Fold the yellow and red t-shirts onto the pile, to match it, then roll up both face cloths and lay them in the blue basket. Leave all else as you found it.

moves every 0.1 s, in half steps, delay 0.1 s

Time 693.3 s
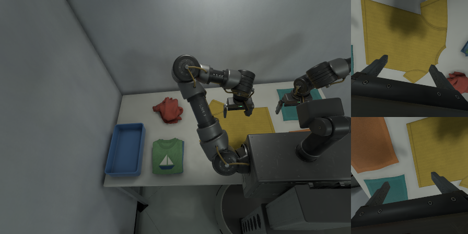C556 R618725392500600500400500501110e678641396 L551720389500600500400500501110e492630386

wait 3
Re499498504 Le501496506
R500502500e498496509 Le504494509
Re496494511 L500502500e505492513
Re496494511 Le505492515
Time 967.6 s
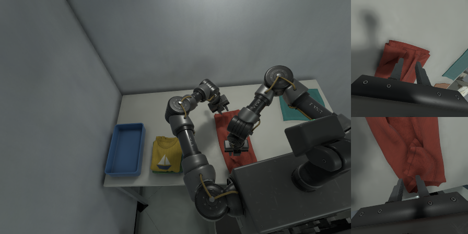C556 R546749348503600502600497493032e583654384 L541753419538592509587461529032e479667366

R546480507502530510500e542472516 L470476472489470508500
R544486505502532510500e535462509 L473480469491468508500
R537492502502534508500e526472505 L482484463491468506500
R533498499499534506500e527488511 L487486458491468504500
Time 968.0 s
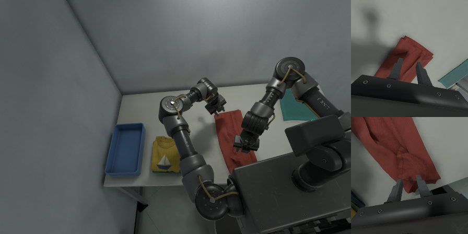C556 R554745350497600504597503474036e592648388 L535748414532594510582468547036e472663364

R529500500497534507500e524502509 L490488451490466502500
R529500500497534507503 L491488447492466502503
R529500500497536507500 L491492439492466502500e468490484
R526500499499536506500 L492492434492466502500e472490485
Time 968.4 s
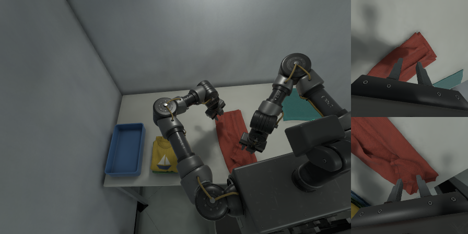C556 R562745350493600505586509450036e597647390 L532745404527596511568473569039e466662361

R522500499499536506500 L491492430492466502500
R518500500499532506500 L494494434492468500500
R512500499499522504500 L497498456494478499500e492474493
Le512446499
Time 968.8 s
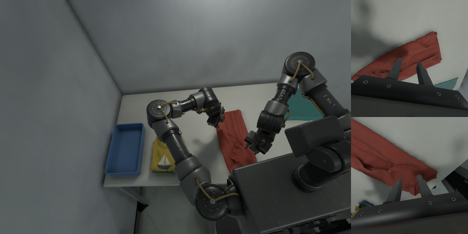C556 R566745350489599506571512431039e601647391 L531744391523596512550477583039e461661358

L500498498e523430501
Le527434501
Le529436500
Le533438499
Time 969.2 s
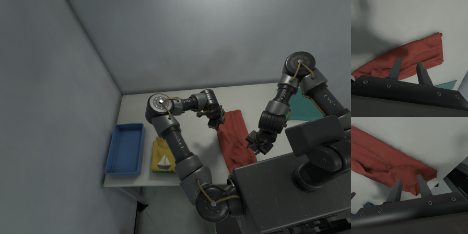C556 R567745350489599506568512428039e601647391 L531744389523597512547478586039e464650358

R500500500500502500500 L499500494498498500500e535444499
R504500501498514502500 L498498472496486501500e522460495
R508500500499526506500 L497498447494474501500
R510500500497532507500 L500498431494470501500
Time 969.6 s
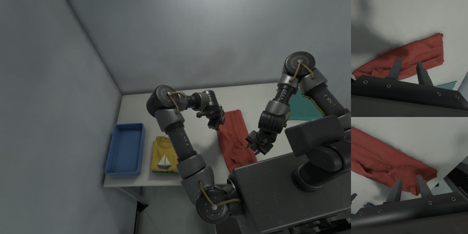C556 R567745350489599506566512426039e601647392 L530744387522597512544480588039e470639358

R507500496497532507500 L501500428496470501500
R505502497497530507500 L505504427496470499500
R507504496497528505500 L509506427496470499500e513496505
R505506497497530505500e488482492 L515506423496470499500e529494510
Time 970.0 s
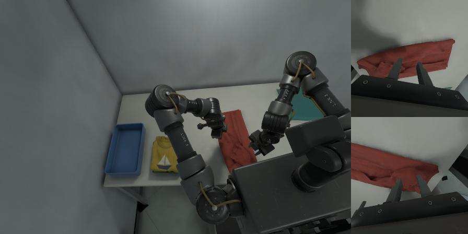C556 R569745349485599507548514413039e602647392 L531744373519597513525482595039e469638357

R505508493497530505500e464432467 L517506425496470499500e540494514
R504508491497530507500e437392434 L518510423494470499500e551500520
R503506493497528505500e420382413 L518510423496472499500
R501502496497522505500e432412420 L515508437496478501500
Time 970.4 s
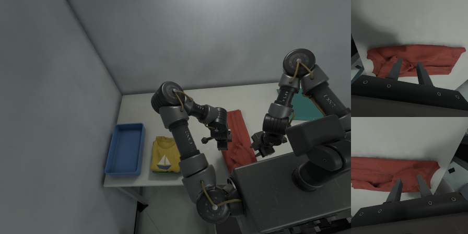C556 R570747348483598508528513405039e595636386 L534745359517597514504485599039e476637359

R500502498498514502500e453450442 L512506461498486500500
R502502500498510502500e469470460 L509506476498490500500
R500502502498506502500e477480470 L508506478498492498500
R500500500498504500500e486486481 L516508468496494499500e568472502
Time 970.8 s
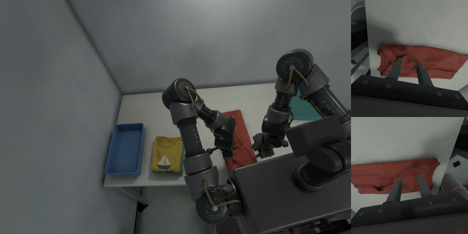C556 R570747348482598510517513402039e584624372 L536747349516598515493486599039e486637362

Re492494489 L517510464494496499500e646418484
L508504482498492502500e684392461
R504500499500500502500 L500496502502492502500e623428464
hold
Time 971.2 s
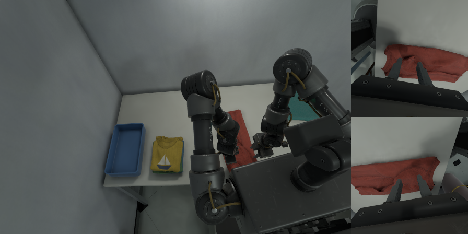C556 R570747348482598509514512402039e582622370 L538749343515598513488489599039e510625360

hold
R494500501
hold
hold
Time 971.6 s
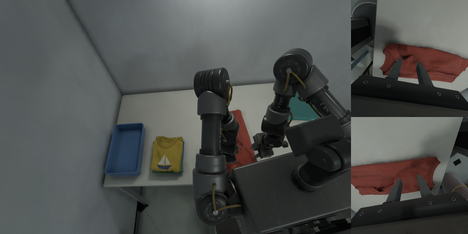C556 R569747348482598509514512402039e582622370 L538748344515598514486488598039e515621358

B498500500
B488500500
B474500500
B463500500
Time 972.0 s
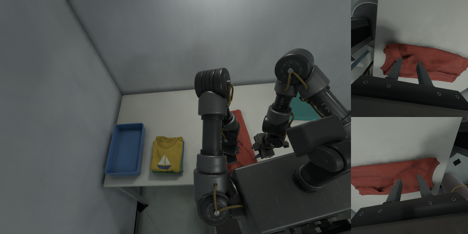C556 R570747347482598509514512402039e582622368 L539748344515598514486488598039e515621356

B464500500
B476500500
hold
hold
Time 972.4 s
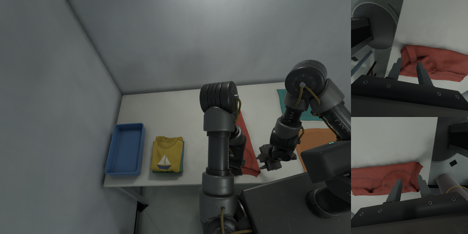C556 R574747332481598510514513402039e585622355 L542747328515598515486487598039e518621343

hold
hold
hold
hold
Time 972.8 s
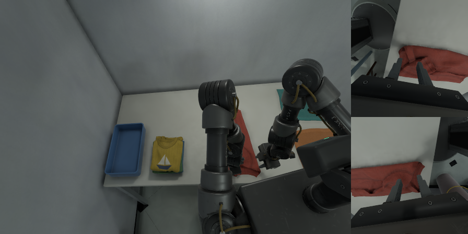C556 R573748334482598509514511402039e585622356 L541748331515598514486489598039e518622343

hold
hold
hold
hold
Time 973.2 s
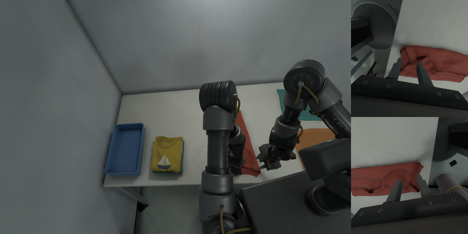C556 R573747334482598509514512402039e585622355 L542748330515598514486488598039e518621343

hold
R501514496e494522509 L502514498e496520511
R503528493502502498500e485544517 L502528498500500502500e494542522
R504538489e482560522 L501536496e492556528
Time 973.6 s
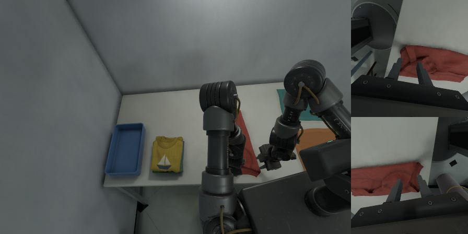C556 R573747333482598509514512402039e585623356 L542748329515598514486488598039e518622344

R504536489502504498500e482560520 L501534496501500504500e493556526
R503536487502504498500e483562518 L502534491e493558524
R505536487e483564516 L504534491501500504500e494560522
R503536487502502498500e484564513 L503534493e494560518
